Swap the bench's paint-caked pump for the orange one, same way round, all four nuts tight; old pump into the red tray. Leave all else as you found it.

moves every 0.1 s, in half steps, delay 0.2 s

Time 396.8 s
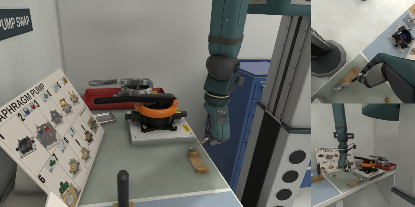C523 R543587394484580558521560423000t515542622i517553623m506545563e542439385

Rt503511496i502488495
Rt502504499i501495499
Ri501495498
Ri501494498
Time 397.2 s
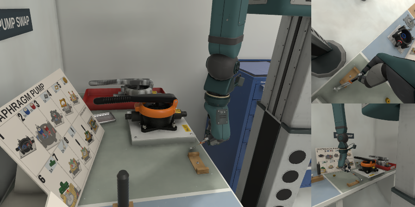C523 R543587394484580558521560423000t515543622i517552623m506545563e542439385

Rt502506498i501492497
hold
hold
Rt502509497i502490496
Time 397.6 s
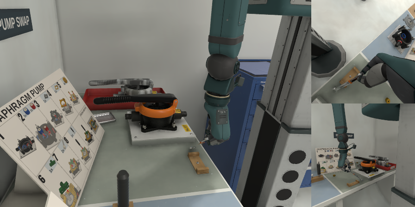C523 R543587394484580558521560423000t516542623i517553624m506545563e542439385

Ri502489496
hold
hold
Rt501509496i501488495
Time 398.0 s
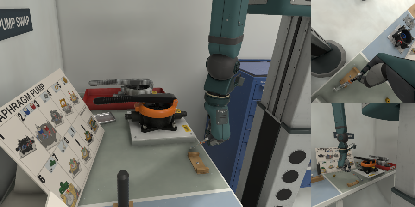C523 R543587394484580558521560423000t516543623i517553624m506545563e542439385

hold
hold
R500474500
R500446502
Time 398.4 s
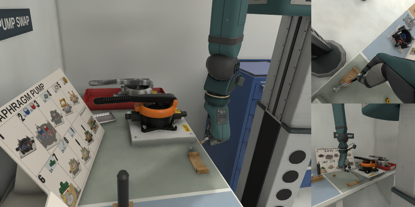C523 R543587394484580558521560423000t516542622i517553624m506545563e542439385

R500420510500496500500
R500410526500488500500t502513496i502488495
R499430554502474500500t503516494i503486494
R495462584502462498500t503519492i503483492
